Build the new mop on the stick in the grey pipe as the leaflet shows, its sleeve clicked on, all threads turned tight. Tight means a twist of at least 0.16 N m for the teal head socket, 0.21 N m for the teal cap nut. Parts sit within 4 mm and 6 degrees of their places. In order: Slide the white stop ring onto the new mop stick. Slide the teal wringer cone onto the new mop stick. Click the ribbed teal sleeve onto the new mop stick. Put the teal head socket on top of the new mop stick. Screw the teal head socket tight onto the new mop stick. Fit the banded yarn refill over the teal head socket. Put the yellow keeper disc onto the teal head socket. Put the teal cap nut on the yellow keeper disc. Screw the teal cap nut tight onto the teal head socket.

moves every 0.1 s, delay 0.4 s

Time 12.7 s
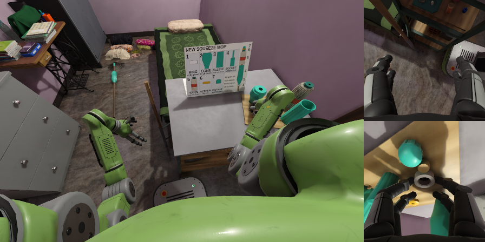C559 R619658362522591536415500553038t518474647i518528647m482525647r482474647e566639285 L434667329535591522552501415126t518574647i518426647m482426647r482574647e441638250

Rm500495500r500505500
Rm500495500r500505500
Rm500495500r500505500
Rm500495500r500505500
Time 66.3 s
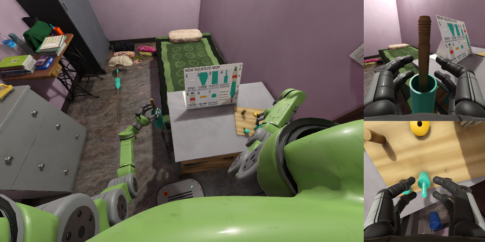C559 R632679350500600500593500463035t518474647i518526646m482526646r482474646e580618293 L452673377553503585585500447045t518531647i518469646m482469646r482531646e441643255

Rt500504500i500496500m500496500r500504500
Rt500504500i500496500m500496500r500504500
Rt500504500i500496500m500496500r500504500
Rt500504500i500496500m500496500r500504500
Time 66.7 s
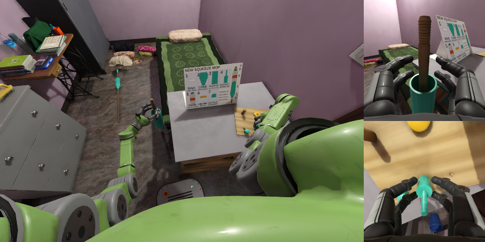C559 R633687350500600500593500463026t518479646i518522646m482522646r482479646e580620293 L452673377553503585585500447045t518531647i518469646m482469646r482531646e441643255

Rt500504500i500496500m500496500r500504500
Rt500504500i500496500m500496500r500505500
Rt500499500i500496500m500501500r500501500
Rt500502499i500497499m500496498r500504498
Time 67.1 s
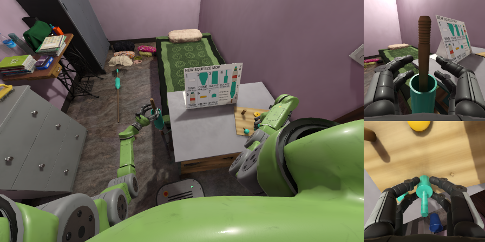C559 R632687350501600500593500463017t518484646i518517646m482518646r482483646e580621293 L452673377553503585585500447045t518531647i518469646m482469646r482531646e441643255

Rt500508496i500489495m500487494r500512494
Rt500515494i500481491m500479491r500521491
Rt500515493i500479490m500478490r500522490
Rm500480491r500520491
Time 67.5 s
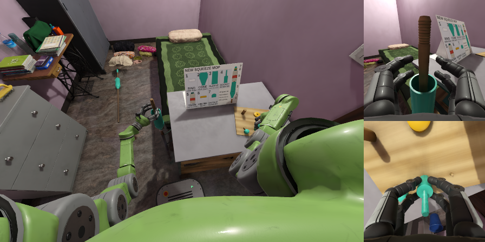C559 R632687350501600500593500463011t518487647i518514647m482516647r482486647e580621293 L452673377553503585585500447045t518531647i518469646m482469646r482531646e441643255

Rm500480491r500520490
hold
hold
R500498498
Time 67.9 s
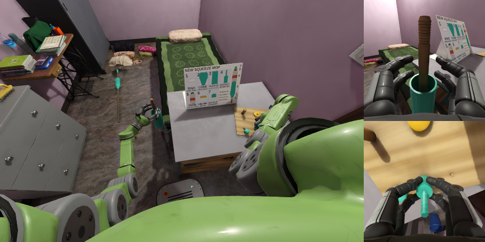C559 R632687350501600500593500463004t519491645i518511645m482512645r482488645e579621293 L452673377553503585585500447045t518531647i518469646m482469646r482531646e441643255

hold
hold
R499499499
hold
R499491499 Lt500495500i500505500m500505500r500495500
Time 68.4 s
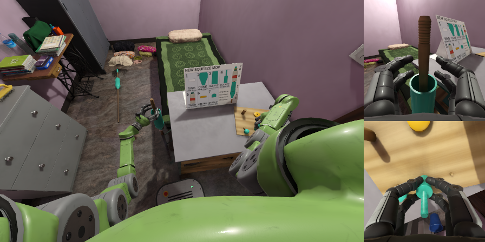C559 R633687350501600500593500463003t519491645i518510645m482512645r482488645e580621293 L452673377553503585585500447045t518531647i518469646m482469646r482531646e441643255

R499478499 L497499499499500500500
R493465500500499500500 Lt500495500i500505500r500495500
R482456501500496500500 Lt500495500i500505500m500505500r500495500
R465459504500493500500 Lt500495500i500505500m500505500r500495500
R449471506500490500500 Lt500495500i500505500r500495500
R438482508499488501500 Lt500495500i500505500m500505500r500495500
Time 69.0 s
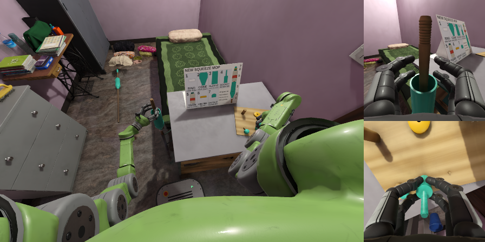C559 R632682350501600500593500463003t519491645i518510645m482512645r482488645e579620292 L451673377553504585585500447037t518526647i518473646m482473646r482527646e441643255

R435485509499487501500e470496493 Lt500495500i500505500m500505500r500495500e500501501
R434485509499486501500e471489492 Lt500495500i500505500r500495500e501501501
R434485508499486501500e472484492 Lt500501500i500505500m500505500r500495500e500501501
R434484509500487501500e474482493 Li500499500m500505500r500500501e500500500
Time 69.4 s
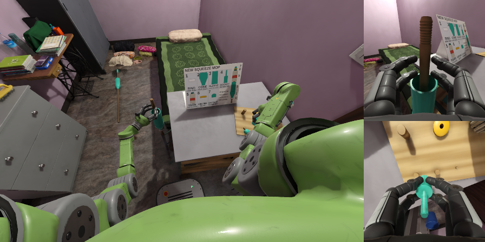C559 R617668352501600501596499473003t519491645i518510645m482512645r482488645e572618291 L451673377553504585585500447026t518520646i518479646m482478646r482521646e441643255

R435485509500487500500e477487495 Lt500491497i500510496m500510496r500490496
R435485509500486500500e479491498 Lt500476490i500530485m500529485r500469484
R435485509500486501500e481492501 Lt500464480i500545470m500544469r500454468e499498502
R435486508499487501500 Lt500463476i500547465m500547464r500452464
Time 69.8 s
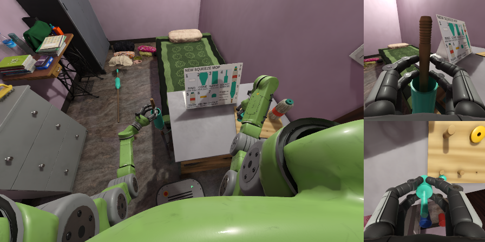C559 R594663355501600500599499489003t519491645i518510645m482512645r482488645e560615287 L451673377553504585585500447020t518518647i518482647m482482647r482518647e441643255

R435485508499487501500 Lt500464477r500453465
R436484508500487501500
R436484508500487501500 Li500547465r500454466
R436485509500487501500
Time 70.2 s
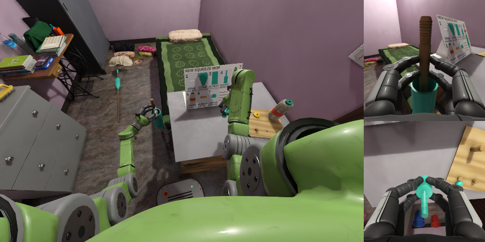C559 R568657360502600501600498508003t519491645i518510645m482512645r482488645e551611285 L451673377553504585585500447016t518516646i518484646m482485646r482516646e441644255

R436485509500487501500
R436485509500487501500
R436485508500487501500e475484517 Le500501501
R436484508501487501500e474481518
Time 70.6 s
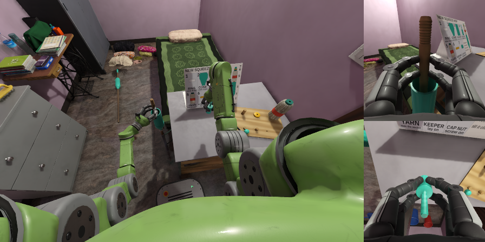C559 R539650364502600500596499529003t519491645i518510645m482512645r482488645e544607288 L451673377553504585585500447015t518515646i518485645m482485645r482515646e441644255

R437484508501487501500e472477518 Le499499502
R437484509501487501500
R436485509500487501500
R436484509500487501500
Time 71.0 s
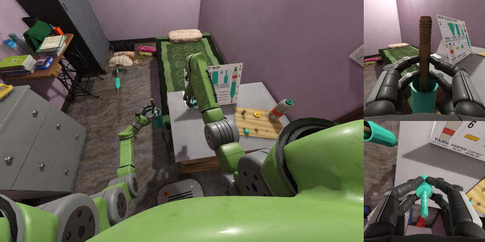C559 R512645368501600500589499546003t519491645i518510645m482512645r482488645e534601295 L451673377553504585585500447015t518515646i518485645m482485645r482515646e441644255

R437484509501487501500
R438485509501487501500
R440485509501487501500e462478521
R448487507501489501500e466483519 Le500502501
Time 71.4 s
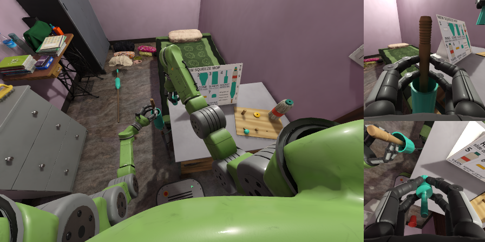C559 R490640371501600500580499560003t519491645i518510645m482512645r482488645e522593303 L451673377553504585585500447015t518515646i518485645m482485645r482515646e441644255

R461490506501492501500e474487514
R477493504501495501500
hold
R501498500
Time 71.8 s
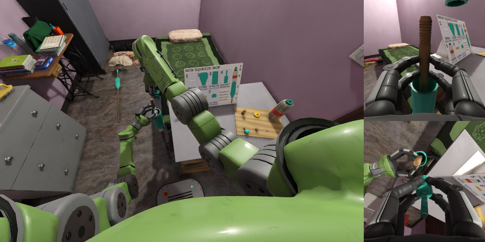C559 R464633375501600500568499573003t519491645i518510645m482512645r482488645e506583312 L452673377553504585585500447015t518515646i518485645m482485645r482515646e442644254

hold
hold
R501499500500500501500
R501499499
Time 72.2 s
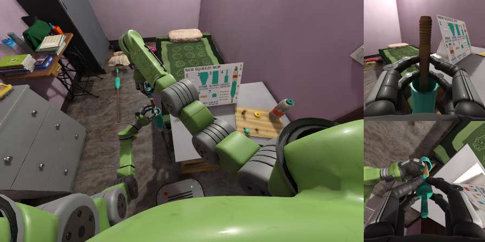C559 R453630377501600500562499579003t519491645i518510645m482512645r482488645e499577315 L452672377553504585585500447015t518515646i518485645m482485645r482515646e442644254

L501498500
L502498500
hold
hold
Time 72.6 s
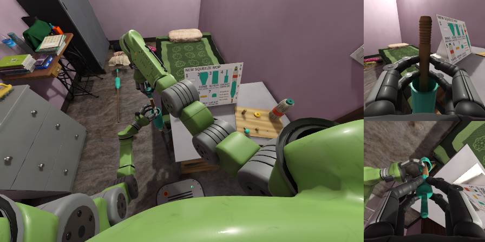C559 R452630377500600501562499579003t519491645i518510645m482512645r482488645e499578315 L452672377553504585585500447015t518515646i518485645m482485645r482515646e442644254

hold
Lt500480491i500528486m500527487r500473487
Lt501500500i500501500m500501500r500499500
Lt500501500i500499500m500499500r500501500
Lt500501500i500499500m500499500r500501500
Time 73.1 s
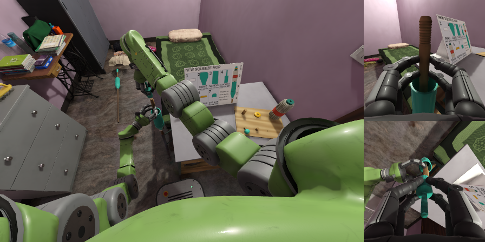C559 R453630377500600501562499579003t519491645i518510645m482512645r482488645e499578315 L452672377553504585585500447015t518515646i518484645m482485645r482515646e442644254

L501499499t500501499i500499499m500499499r500501499
Lt500502499i500498499m500498499r500501499
Lt500509500i500491500m500491500r500509500
Lt500510501i500490501m500490501r500510501
Lt500507501i500493501m500492501
hold
Li500499500
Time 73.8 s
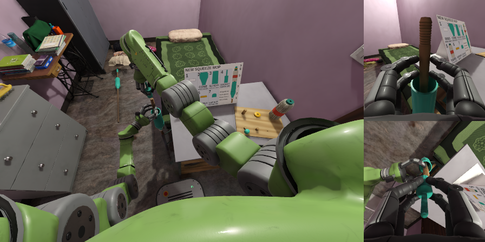C559 R453630377500600501562499579003t519491645i518510645m482512645r482488645e499578315 L452672377553504585585500447022t519519646i518481645m482481645r482519646e442644254

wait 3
L502499499t500495500i500505500m500505500r500494500
L504499499
Lt500495500
Lt500495500i500504500m500505500r500494500
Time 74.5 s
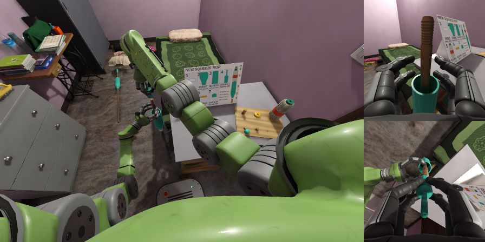C559 R453630377500600501562499579003t519491645i518510645m482512645r482488645e499578315 L452672377553504585585500447039t519528647i518472646m482472646r482528647e442644254

Lt500495500i500504500m500505500r500494500
Lt500495500i500504500r500494500
Lt500495500i500504500m500505500r500494500
Lt500495500i500504500m500505500r500494500
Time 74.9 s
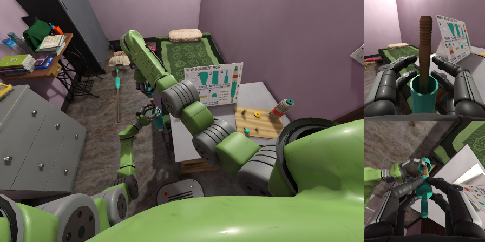C559 R453630377500600501562499579003t519491645i518510645m482512645r482488645e499578315 L453672377553504585585500447029t519523647i518477646m482477646r482522647e442644254

Lt500494497i500509497m500509497r500490496
Lt500480490i500529486m500529485r500470484
Lt500468480i500545470m500545470r500455468
Lt500465477i500548464m500549464r500452462
Lt500466478i500548465m500548465r500453463
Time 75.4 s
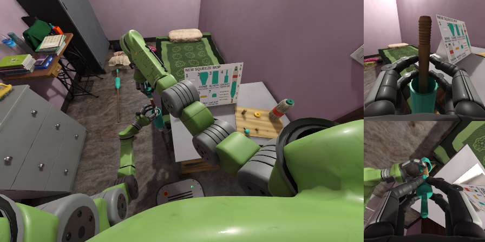C559 R453630377500600501562499579003t519491645i518510645m482512645r482488645e499578315 L453672377553504585585500447020t519517647i518480647m482481647r482517648e442644254

Lr500454465
Lt500467479
hold
R501501499
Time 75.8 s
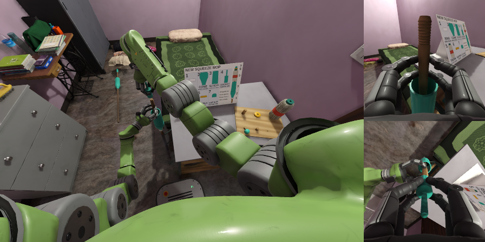C559 R453630377500600501562499579003t519491645i518510645m482512645r482488645e499578315 L453672377553504585585500447015t519514645i518483646m482483646r482514646e442644254

R502507500
R502513501499500499500
R503517501
R502515500
R502514499
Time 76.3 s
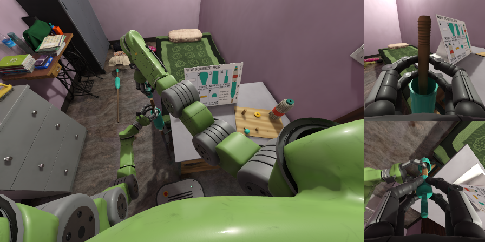C559 R452630377500600501562499579003t519491645i518510645m482512645r482488645e499578315 L453672377553504585585500447015t519514645i518482646m482482646r482514646e442644254

R501512499
R501511499
R502511498
R502511498
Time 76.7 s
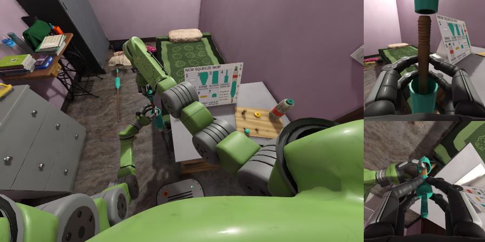C559 R453637378501600499562500579003t519491645i518510645m482512645r482488645e499580316 L453672377553504585585500447015t519514645i518482646m482482646r482514646e442644254

R502510498
R502506499
R502502499
hold
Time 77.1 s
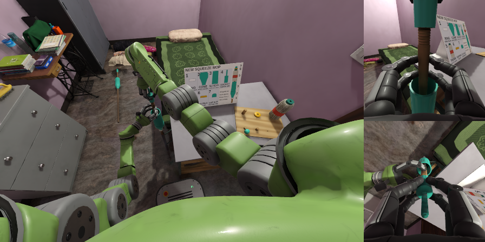C559 R453642378501600500562500579003t519491645i518510645m482512645r482488645e499583316 L453672377553504585585500447015t519514645i518482646m482482646r482514646e442644254

hold
R502501499500524500500
R502501499501549500500
R503501499501561500500
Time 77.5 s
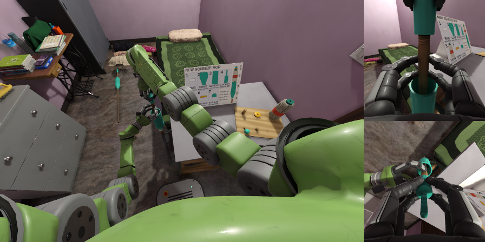C559 R453644378501600500562500579003t520491645i518510645m482511645r482488645e499585316 L453672377553504585585500447015t519514645i518482646m482482646r482514646e442644254

R503501498501562500500
R503500498501563500500
R503500498501563500500
R502500499500563500500 Lt500468480r500454466
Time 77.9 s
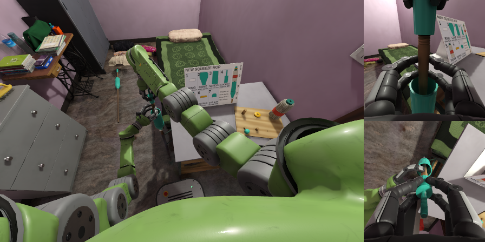C559 R453644378501600500589499546003t520491645i518510645m482511645r482488645e499586316 L453672377553504585585500447015t519514645i518482646m482482646r482514646e442644254

R502500499500562500500
R502500499500562500500
R502500499501562500500
R502500499501562500500
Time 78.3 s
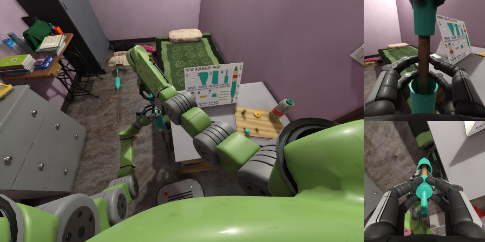C559 R453644378501600500593500462003t520491645i518510645m482511645r482488645e499591316 L453672377553504585585500447015t519514645i518483646m482483646r482514646e442644254

R502500499501562500500t499511495i500483492m500482492r500519491
R503500499500562500500
R503500499500562500500
R503500499500563500500
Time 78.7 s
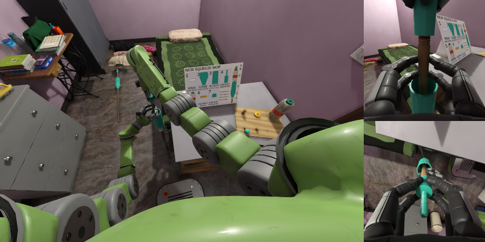C559 R453644378500600500540500409003t520491645i518510645m482511645r482489645e499593316 L453672377553504585585500447015t519514645i518483646m482483646r482514646e442644254

R502500499500563500500t499510496i500484493m500483493r500518492
R502500499500562500500t499509496i500485493m500484493r500517492
R502500499501562500500
R502500499501562500500t499508496i500487493m500486493r500515493
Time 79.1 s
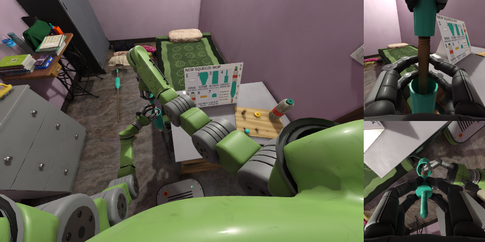C559 R453644378500600500446500416003t520491645i518510645m482511645r482489645e499595317 L453672377553504585585500447015t519514645i518483646m482483646r482514646e442644254

R503501499500562500500t499507496i500488494m500487494r500514494
R503500499500562500500t499507497i500488495
R503500499500562500500i500487494m500486494
R502500499500562500500t499510495i500483492m500482492r500518491
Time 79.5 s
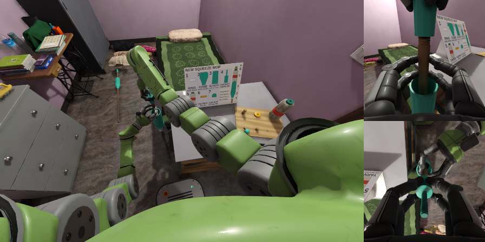C559 R453644378500600501401500487003t520491645i518510645m482512645r482489645e499596317 L453672377553504585585500447015t519514645i518483646m482483646r482514646e442644254

R502501499500562500500
R502501499501562500500t499505497i500489495m500489495r500512495
R503500499501558500500t499494501i500502500m500501500r500498500
R503500499500538500500t499487502i500511502m500510502r500489502
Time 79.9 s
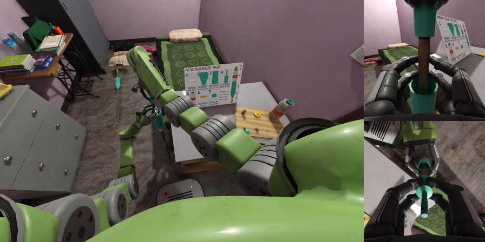C559 R453644378500600500426500568004t520491645i518511645m482512645r482489645e499597317 L453672377553504585585500447015t519514645i518483646m482483646r482514646e442644254

R503500499500512500500t499486502i500513502m500512502r500488501
R502500499500479500500t499487501i500513502m500512501r500488501
R501499498500454500500t499495500m500505500r500495500
R501498498500442500500t499500500i500502500r500499500 Lt499468481i500548464m500548464
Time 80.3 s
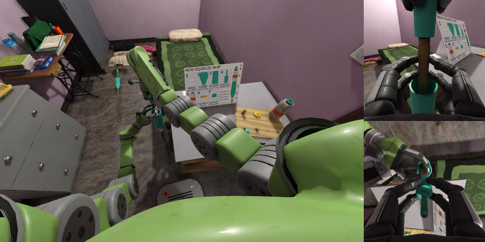C559 R453645378501600500500500600007t520489645i518511645m482513645r482487645e499597317 L453672377553504585585500447015t519514645i518483646m482483646r482514646e442644254

R501499498500439500500t500502500i500499500m500499500
R501499498499439500500r500501500
R501499498499439500500
R502499499500439500500
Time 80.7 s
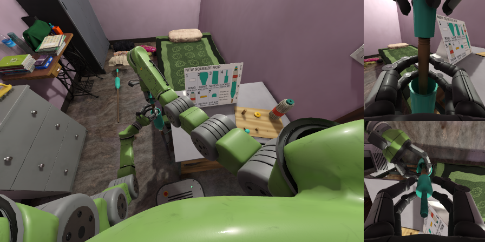C559 R453645378501600500464500593034t518475646i518525647m482524646r482476647e499597317 L453672377553504585585500447015t519514645i518483646m482483646r482514646e442644254

R502499499500439500500
R502499498500439500500
R501498498500439500500
R501499498500439500500
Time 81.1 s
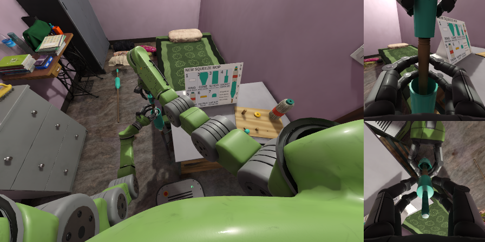C559 R453645378501600500410501544031t518477646i518523647m482523646r482477646e499596317 L453672377553504585585500447015t518514645i518483646m482483646r482514646e442644254

R501499498500439500500
R501499498500439500500
R502499499500439500500
R502499499500439499500e499497502 Le499499502
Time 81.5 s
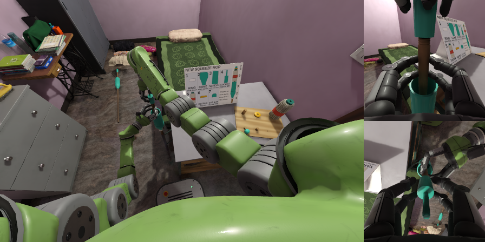C559 R453645378500600500413500451031t518477646i518523647m482523646r482477646e499596316 L453672377553504585585500447015t518514645i518483646m482483646r482514646e442644254

R501499498500439500500
R500498498500439500500
R502499498500439500500
R502499499500439500500
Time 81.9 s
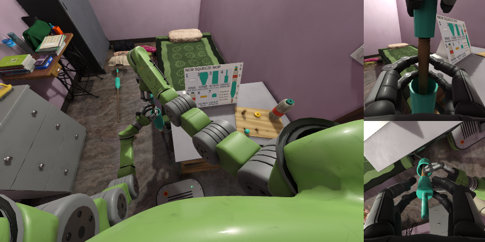C559 R453645378500600500470500405031t518477646i518523647m482523646r482477646e499594316 L453672377553504585585500447015t518514645i518483646m482483646r482514646e442644254

R502500499500440500500
R501499498500439500500
R501499498500439500500
R501498499500439500500
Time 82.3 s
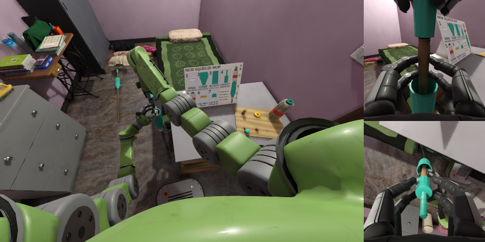C559 R453645378500600500562500421031t518477646i518523647m482523646r482477646e499593316 L453672377553504585585500447015t518514645i518483646m482483646r482514646e442644254

R502499499500439500500t500502500i500497500m500498500r500503500
R501499498500439500500t500508500i500491500m500492500r500508500
R501500498500439500500t500504500i500497500m500497500r500503500
R501499499500439500500t500505499i500492498m500492498r500508498
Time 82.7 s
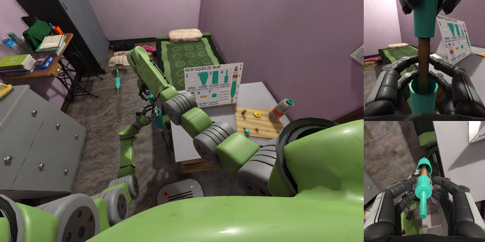C559 R453645378500600500600500495031t518477646i518523647m482523646r482477646e499591316 L453672377553504585585500447015t518514645i518483646m482483646r482514646e442644254

R502499499500444500500t500510496i500484494m500484494r500516494
R502498499500463500500t500516493i500477489m500477490r500523490
Rt500514494i500481491r500519492
Rt500514494i500481491m500486494
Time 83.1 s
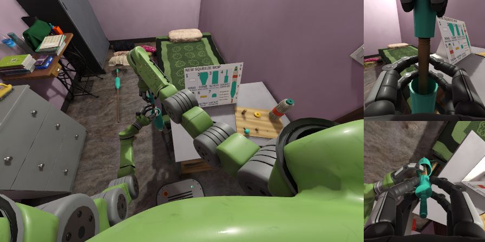C559 R453645378500600500576499565020t518482647i518518647m482518647r482482647e499588315 L453672377553504585585500447015t518514645i518483646m482483646r482514646e442644254

R501498499500500500500t499510497i500485494m500489496r500513495
Rt499507497i500488495m500492497r500510496
hold
R502498498i500488495
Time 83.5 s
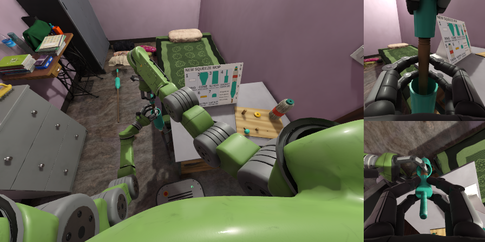C559 R453645378500600500531500595009t519487645i518512644m482509643r482490644e500585315 L453672377553504585585500447015t518514645i518483646m482483645r482514646e442644254

Rt499508497
R502498498500513500500
R502499499501536500500
R501499499501554500500 Lt501468481i500548463r500454467
R501499498501560500500i500487495m500491496
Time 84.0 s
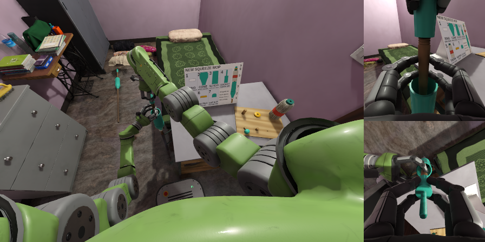C559 R453645378501600500531500595010t519487645i518512645m482509644r482489644e499585316 L453672377553504585585500447015t518514645i518483646m482483645r482514646e442644254

R502499499500561501500t499510496i500485494m500489495r500513495
R502499499500561501500t499512495i500483492m500486494r500515493
R502499499501561500500t499513494i500482491m500485493r500516492
R502499499501561499500m500486493
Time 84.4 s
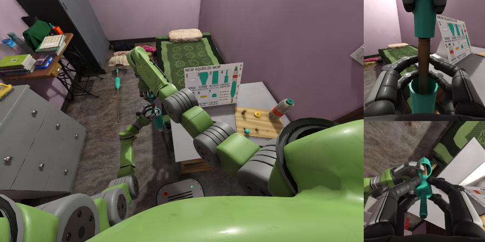C559 R453645378501600500575499566009t519486645i518512645m482509644r482490644e499587316 L453672377553504585585500447015t519514645i518483646m482483645r482514646e442644254

R502499499501561500500
R502499499501561500500
R502499499501562500500
R502499500500562500500
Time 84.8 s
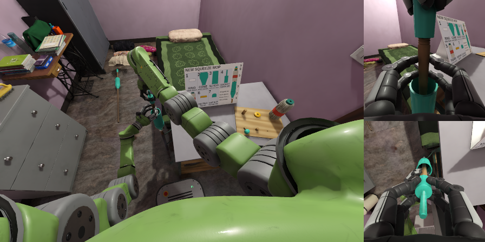C559 R453645378500600500600500497009t519487645i518511645m482508644r482489644e499591316 L453672377553504585585500447015t519514645i518483646m482483645r482514646e442644254

R503499500500561500500
R503499499500561500500
R503499499501561499500
R503499499500561499500
